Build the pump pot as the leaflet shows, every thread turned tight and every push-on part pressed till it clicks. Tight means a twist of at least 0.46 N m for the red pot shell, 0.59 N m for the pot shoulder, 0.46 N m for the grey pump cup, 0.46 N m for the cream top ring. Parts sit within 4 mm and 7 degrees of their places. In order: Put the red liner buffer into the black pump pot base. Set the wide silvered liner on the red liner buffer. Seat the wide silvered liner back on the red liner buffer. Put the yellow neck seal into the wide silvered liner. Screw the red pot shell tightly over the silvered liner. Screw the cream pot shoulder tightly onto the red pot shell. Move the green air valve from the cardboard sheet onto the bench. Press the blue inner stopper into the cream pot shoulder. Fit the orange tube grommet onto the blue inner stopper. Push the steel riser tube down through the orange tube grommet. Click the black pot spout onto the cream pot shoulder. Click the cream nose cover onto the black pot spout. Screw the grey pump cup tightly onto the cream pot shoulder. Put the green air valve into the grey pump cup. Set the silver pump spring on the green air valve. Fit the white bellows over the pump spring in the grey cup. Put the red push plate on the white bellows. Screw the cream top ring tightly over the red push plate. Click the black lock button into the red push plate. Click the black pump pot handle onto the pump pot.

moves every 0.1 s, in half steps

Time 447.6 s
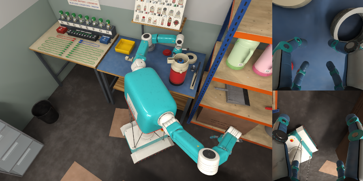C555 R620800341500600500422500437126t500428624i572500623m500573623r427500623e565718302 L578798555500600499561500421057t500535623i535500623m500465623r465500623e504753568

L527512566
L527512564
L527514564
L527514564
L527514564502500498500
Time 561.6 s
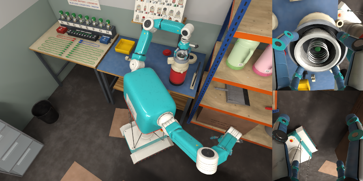C555 R620799339501600500422501437126t500428624i572500623m500573623r427500623e563716303 L570732496500600500528500404091t500553623i554500623m500448623r447500623e509695539

L499462506t500488500i489500500m500505500r506500500
L494456521500494500500t500492500i494500500r506500500
L485462546500488500500t500507500i495500500m500505500r505500500
L480474578500480500500m500505500
L473488601500474500500t500503500i499500500m500501500r501500500e473502515
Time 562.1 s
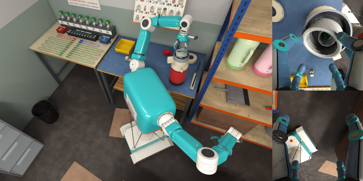C555 R620799339501600500422501437126t500428624i572500623m500573623r427500623e563716303 L567722508500600500538500408086t500555623i544500623m500455623r456500623e506695541

R499500504 L473512603500468500500t500492500i495500500m500505500r505500500e470508521
L475534591502464500500t500488500i492500499m500508499r508500499e473514524
L478568575502462502500e477520526
L481594562500464502500t500491500i492500499m500508499r508500499
L479606551500468500500t500498501i505500501m500497501r495500501
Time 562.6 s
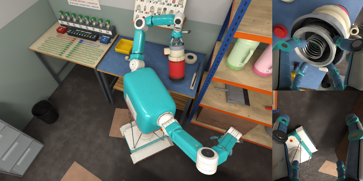C555 R620798338501600500422501437126t500428624i572500623m500573623r427500623e563716303 L562731527504600497565495424068t500545621i536500622m500463622r467500621e493702552

L476638553505470507500t500497502r491500502
R505502505 L506506503502500500500t500495502m500496501
Lt500494502i502500500r488500502
Lt500494501r488500502
Lt500496501i499500500
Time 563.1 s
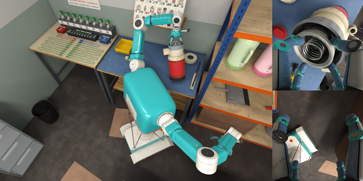C555 R620798338501600500422501437126t500428624i572500623m500573623r427500623e563716303 L562731528506600496565493424067t500540623i542500623m500459623r460500624e491703553

Lr492500501
L500510500r493500500
R499500506 L500508500
L500506500t500501500
L500504502
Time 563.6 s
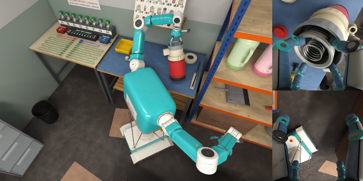C555 R620798339501600500422501437126t500428624i572500623m500573623r427500623e563716303 L562730528505600496565494424066t500539624i541500623m500459623r457500624e492703552

L500504502502500502500
Lt500502500r496500499
L498504498t500501500i499500500m500501500r497500499
Lt500501500r498500499
L501504496t500501500r499500500
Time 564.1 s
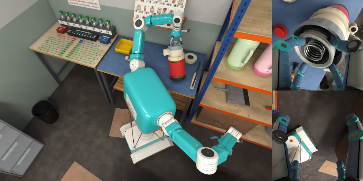C555 R620798339501600500422501437126t500428624i572500623m500573623r427500623e563715303 L562730528505600497565495425066t500540623i540500623m500460623r456500623e492702552

L501504492504500503500
L502504490r501500500
L504504489504502503500
L504504489506502503500r501500501
L502504488r502500501
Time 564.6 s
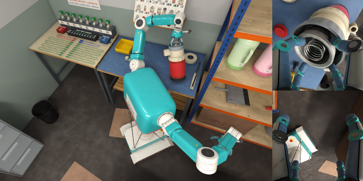C555 R620798339501600500422501437126t500428624i572500623m500573623r427500623e563715303 L563730525503600500566498424067t500540623i540500623m500460623r457500623e494701551

L503504486506500503500r502500500
R499500504 L503504486506502503500r502500500
L504504487506502503500
L503506486508500503500r501500500
L502506488
